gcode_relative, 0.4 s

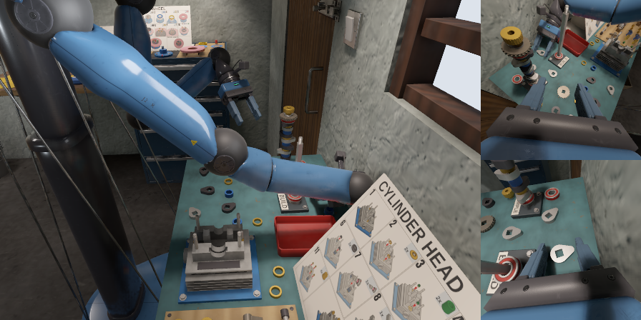R 602 -15 19, -11 76 -64, 99 15 0, 55. L 387 129 199, 41 -64 -65, -85 -53 0, 58. Base. Camera 365 -721 589, -1 84 -54, 100 -1 -2

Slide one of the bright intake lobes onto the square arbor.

T1 G91 G1 X0.0 Y0.0 Z0.4 A0.0 B0.0 C0.0 S10.9
